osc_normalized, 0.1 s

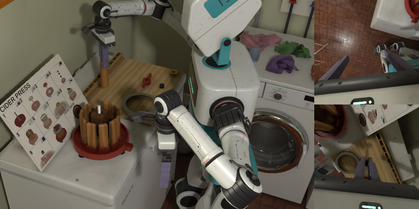R 487 -313 218, -1 0 -100, 50 -86 0, 11. L 270 339 259, 0 0 -100, 0 -100 0, 128. Base. Camera 377 1271 1243, -6 -78 -62, -100 5 5

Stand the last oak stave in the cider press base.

[0.021, 0.150, -0.004, 0.002, 0.002, -0.071, 1.00, 0.000, 0.000, 0.000, 0.000, 0.000, 0.000, -1.00, 0.000, 0.000, 0.000]
